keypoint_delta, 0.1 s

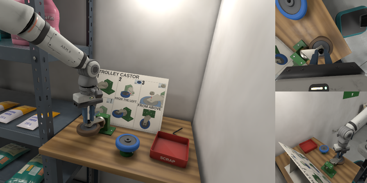R -177 358 624, 0 100 0, -70 0 -71, 19. Base. Camera 469, 3 32 95, 100 -10 0

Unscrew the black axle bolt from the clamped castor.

R501499499508500486489500518 B500500500
